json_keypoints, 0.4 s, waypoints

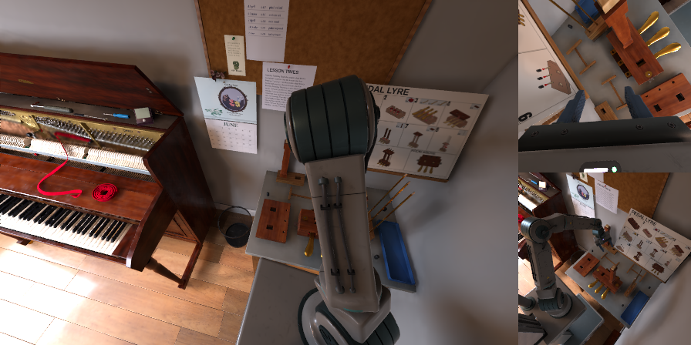R 546 44 387, 13 -36 -92, -86 42 -28, 63. Base. Camera -2 172 920, 62 18 -76, 28 -96 0
{"arm": {"points": [530.6, 87.2, 498.2, 582.0, 27.0, 398.9, 510.8, 61.7, 375.4]}, "base": [0.0, 0.0, 0.000]}

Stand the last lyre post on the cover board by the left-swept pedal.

{"arm": {"points": [590.3, 147.3, 497.5, 642.9, 89.8, 396.7, 591.9, 153.2, 370.2]}}
